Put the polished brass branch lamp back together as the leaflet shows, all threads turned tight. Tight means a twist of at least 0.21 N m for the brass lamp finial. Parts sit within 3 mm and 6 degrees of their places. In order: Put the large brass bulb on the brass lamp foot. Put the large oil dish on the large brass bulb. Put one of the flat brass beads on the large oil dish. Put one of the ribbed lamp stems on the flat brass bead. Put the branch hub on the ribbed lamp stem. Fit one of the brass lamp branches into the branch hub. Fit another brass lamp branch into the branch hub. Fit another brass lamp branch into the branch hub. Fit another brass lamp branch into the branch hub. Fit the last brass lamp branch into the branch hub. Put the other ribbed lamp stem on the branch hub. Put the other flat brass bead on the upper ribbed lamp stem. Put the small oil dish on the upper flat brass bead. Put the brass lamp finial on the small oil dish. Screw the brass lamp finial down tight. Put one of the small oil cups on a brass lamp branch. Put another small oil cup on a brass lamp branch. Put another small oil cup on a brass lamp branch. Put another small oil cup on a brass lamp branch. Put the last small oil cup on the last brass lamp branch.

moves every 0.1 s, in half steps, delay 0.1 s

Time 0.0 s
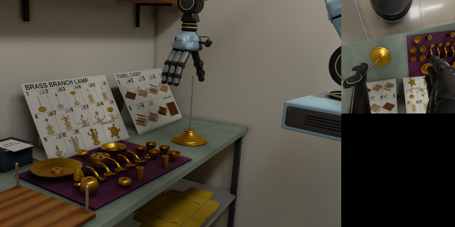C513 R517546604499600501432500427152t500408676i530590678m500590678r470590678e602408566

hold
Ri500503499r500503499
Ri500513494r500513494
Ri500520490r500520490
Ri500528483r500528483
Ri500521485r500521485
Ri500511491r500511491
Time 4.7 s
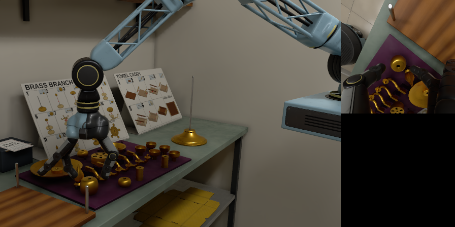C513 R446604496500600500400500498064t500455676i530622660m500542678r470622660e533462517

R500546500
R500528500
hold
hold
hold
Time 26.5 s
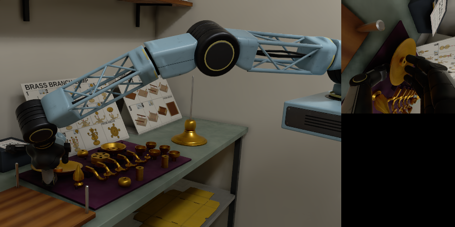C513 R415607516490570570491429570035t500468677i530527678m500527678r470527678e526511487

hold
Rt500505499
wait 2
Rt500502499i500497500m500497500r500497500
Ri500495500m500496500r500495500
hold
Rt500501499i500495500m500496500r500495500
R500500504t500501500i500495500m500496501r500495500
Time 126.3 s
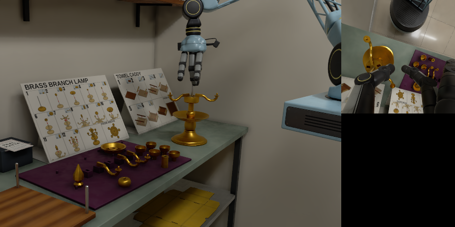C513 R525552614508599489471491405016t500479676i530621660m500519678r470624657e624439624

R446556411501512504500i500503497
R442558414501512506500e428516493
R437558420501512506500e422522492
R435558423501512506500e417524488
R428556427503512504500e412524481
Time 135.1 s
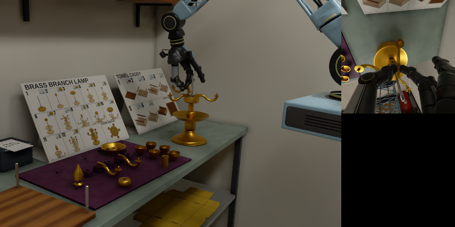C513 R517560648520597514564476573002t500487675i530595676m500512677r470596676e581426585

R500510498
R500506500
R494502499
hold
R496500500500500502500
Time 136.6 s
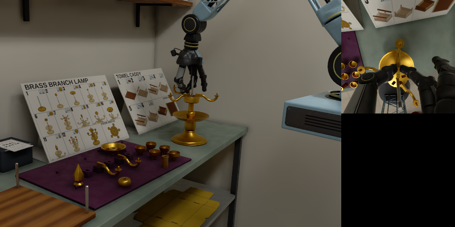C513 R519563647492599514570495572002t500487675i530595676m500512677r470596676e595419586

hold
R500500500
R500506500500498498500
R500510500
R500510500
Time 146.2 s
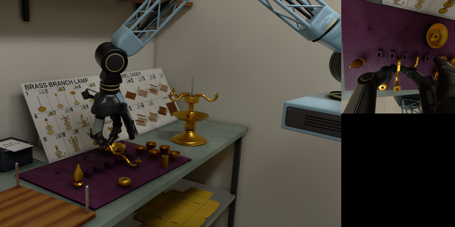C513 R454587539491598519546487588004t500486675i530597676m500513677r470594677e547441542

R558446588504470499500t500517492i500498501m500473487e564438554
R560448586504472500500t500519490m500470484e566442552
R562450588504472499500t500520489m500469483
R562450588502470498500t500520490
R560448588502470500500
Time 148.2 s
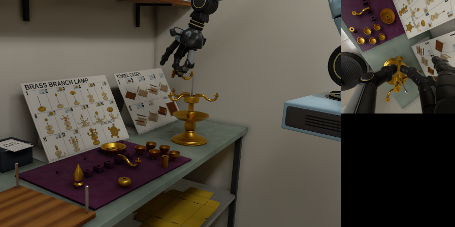C513 R513538625469595510452475584003t500487675i530595677m500513677r470594676e612404565

R556452585502470502500
R558450588501470504500
R561456590501468504500
R561466592501466504500
R553502581501466504500
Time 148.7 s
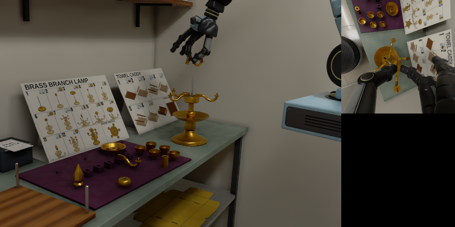C513 R528526647465593503432472568003t500487675i530595677m500513677r470594676e621405572

R542548566501466504500
R525588539500470504500
R512608518500476502500
R499610494502482502500
R489602472502486502500
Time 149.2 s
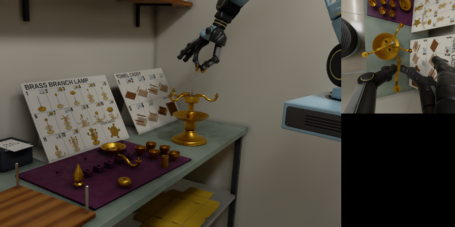C513 R536543658463592493417470548003t500487675i530595677m500513677r470594676e621413591

R486580464
R486558466
R491530477
R497512488
hold
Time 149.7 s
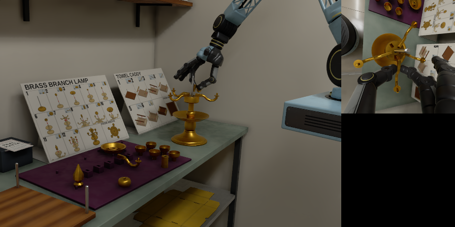C513 R533559651462592492416469544003t500487675i530595677m500513677r470594676e618417596

R500498500
hold
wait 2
R500502500502500500500
R500506498506500503500
R500508498508500503500
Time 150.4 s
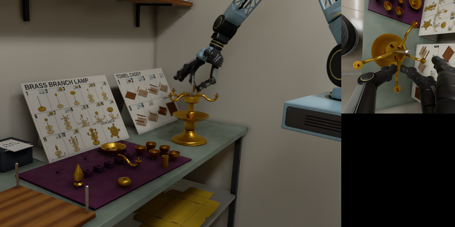C513 R532560651461592493416468543003t500487675i530595677m500513677r470594676e619417596

R502508498508502503500
R500508500
R500508500
R502506500
R504502500
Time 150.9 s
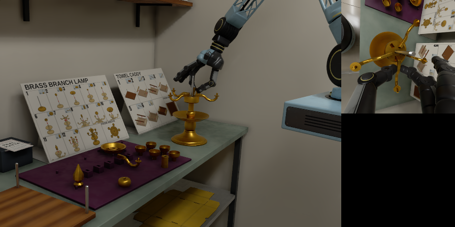C513 R533562651460592497417465543003t500487675i530595677m500513677r470594676e619417596

R506500501
R504500500500500498500
R500500500503498492500
R494500497508496483500
R489500495511498475500e442494465
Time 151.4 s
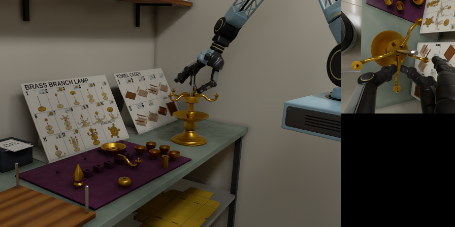C513 R533562651465594498414469541003t500487675i530595677m500513677r470594676e615417594

R487500494511498473500e440498466
R488500497509498473500e442500467
R492500497509500477500
R492498497508500485500
hold
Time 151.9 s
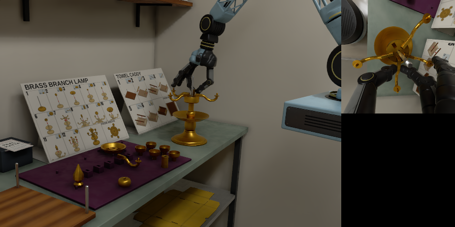C513 R531563650484599505409483539003t500487675i530595677m500513677r470594676e603417587

hold
hold
R500500500
R500502500
R502506500
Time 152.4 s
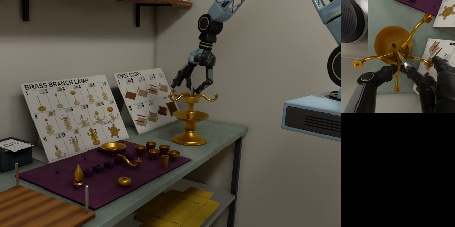C513 R531563651484599506409483539003t500487675i530595677m500513677r470594676e602417587

R500508500
R500510500498500500500
R500510500
R500510500
R500506498
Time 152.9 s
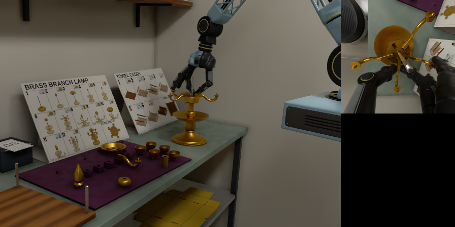C513 R531565651484599505409484539003t500487675i530595677m500513677r470594676e602418588

hold
hold
R500500500t500519491m500468482
hold
Rt500514494m500475488
Rt500505498m500491497
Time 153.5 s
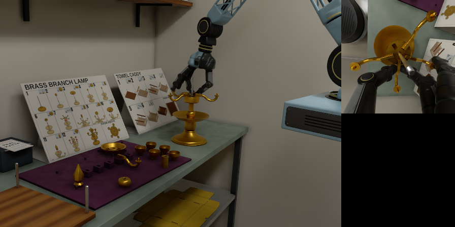C513 R531566651484599505409484539003t500487675i530595677m500513677r470594676e601418589

R500496500t500500499m500501500
Rt500500499
Rt500500499
Rt500499500m500500499
Rt500497500i500502499m500502499r500502499
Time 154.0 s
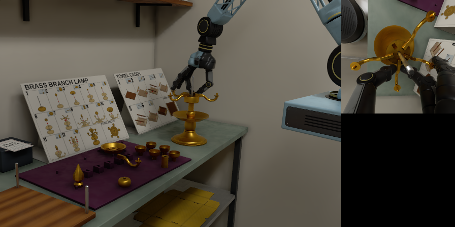C513 R531565651484599505409484539007t500484675i530595677m500515678r470594676e601418588

Rt500497500m500503499
R500490500m500502500
R500472500t500498501i500512493r500512494
R500446500500498500500t500498501i500517490m500501501r500516491
R500420500500494500500t500498501i500516490r500521488
R500400500500488500500i500515490r500517488
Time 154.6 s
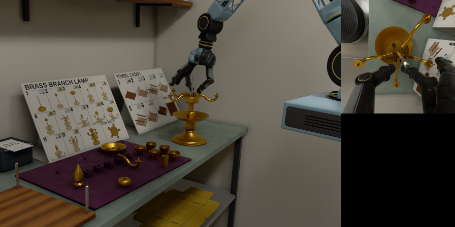C513 R531558651484599505409484538014t500481675i530608669m500518678r470608669e605414584

R500390498500484498500i500512491r500512491
R494396487502478498500t500499500i500509493
R479410471502472498500i500505495
R464446449502466496500i500503497r500505496
R450492431504466497500
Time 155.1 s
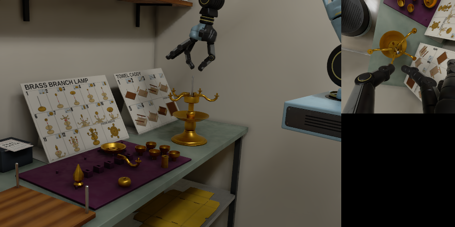C513 R528533646484599504403484520015t500480676i530623658m500518678r470621660e612408574

R444534419504468499500
R444552415502470498500
R446556417502470498500
R444558419504472500500
R445558419504472500500
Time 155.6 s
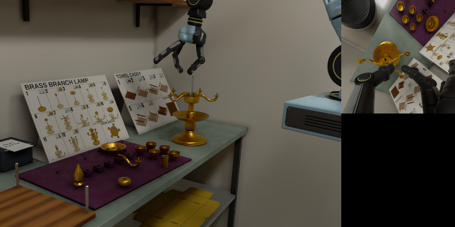C513 R514542626486599503401486492015t500480676i530624657m500518678r470625657e604410573

R448556417504472500500
R445556419504472500500
R446556417504472502500
R446556417502472502500
R446556417502470502500
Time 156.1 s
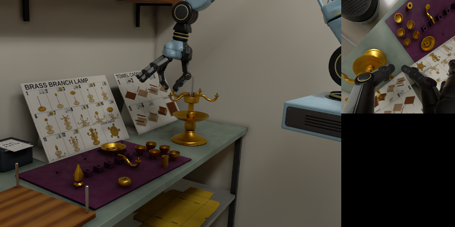C513 R500557605485599503407486467015t500480676i530624657m500518678r470625657e592415573

R445556419504470502500
R445558419504472502500
R445556419504472502500
R445556421504472502500
R447556419504472502500
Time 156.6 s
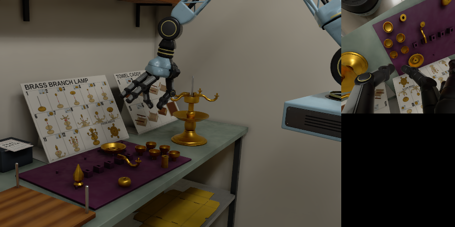C513 R486572585483599501418487444015t500480676i530624657m500518678r470625657e577423571

R448556417504472502500
R445556419504472502500
R445556419504472502500
R449558423501472504500
R452560428501474504500
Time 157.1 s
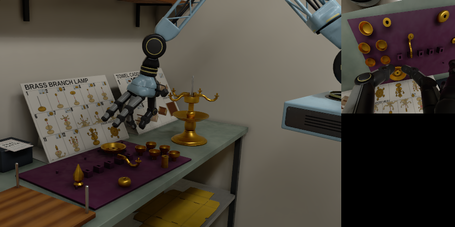C513 R472586564482598500435488425015t500480676i530624657m500518678r470625657e560434566

R464558447501480504500
R478552467
R492534487500496502500
R498516498
hold
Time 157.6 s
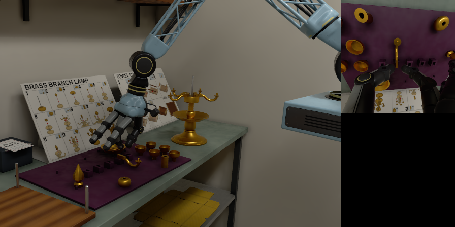C513 R465598554481598499444488418015t500480676i530624657m500518678r470625657e551442563

hold
hold
hold
R500518502
R500538504
R500552504
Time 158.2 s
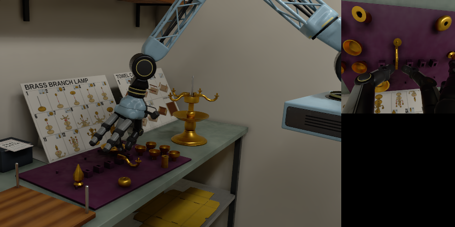C513 R465602554481598499444488418015t500480676i530624657m500518678r470625657e550444564

R500546502
R500528500
hold
hold
hold
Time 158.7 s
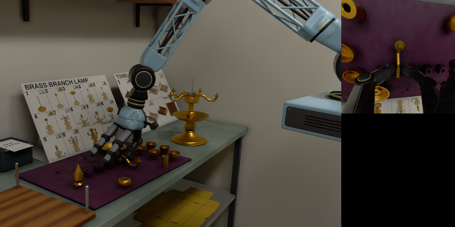C513 R464608555481598499444488418015t500480676i530624657m500518678r470625657e546448563

hold
Rt500501500m500499500
Rt500505500m500495500
hold
Rm500495500
Rt500505500m500495500
Rm500500499
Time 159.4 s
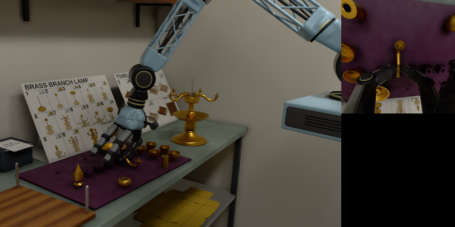C513 R464608554481598499444488418006t500484676i530624657m500514679r470625657e546448563

Rt500504498i500500501m500493497r500499501
Rt500512494i500497503m500480490r500495504
Rt500519490i500493506m500468483r500493506
Rt500521490i500493506m500467482r500493506
Rt500515493i500492506m500474487r500492506
Rt500509496i500492506m500482492r500492506
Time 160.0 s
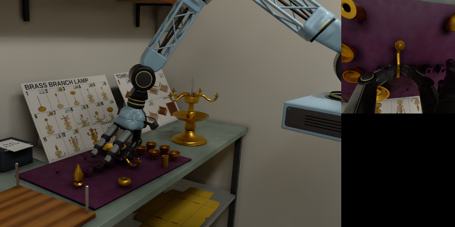C513 R464609554481598499444488418003t500486675i530618662m500512677r470618663e546448563

Rt500508497i500492506m500485494r500492506
Ri500492505r500492505
R502498500i500492505r500492505
R500484500i500492505
R502466500i500492505r500494503
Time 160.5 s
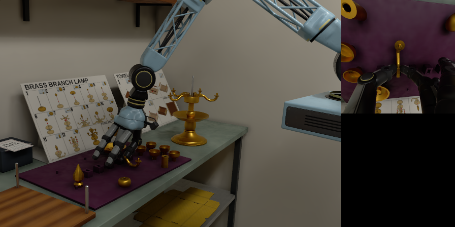C513 R464608555481598499444488418004t500486675i530606671m500513678r470605671e547447563

R504446502t500511495i500493503m500481491
R511438511500504502500t500509496i500496502m500485493r500495502
R530436532500510502500t500510496i500497501m500483493r500495502
R554436555498518504500t500512495i500496501m500480491r500495502
R570440571498522504500t500514494i500497501m500477489
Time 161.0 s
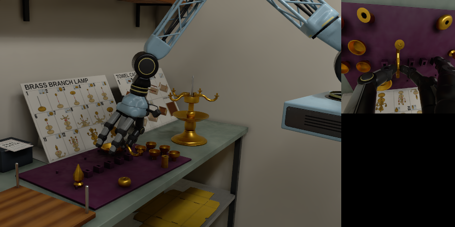C513 R468595559479598500441487420003t500485675i530597675m500512678r470598675e558436565

R575446578496524503500t500517492i500498501m500474487
R577450576498524504500t500519491m500471485
R577448578497524506500t500521489m500469482
R577448576497524506500
R575448578498524504500t500520490
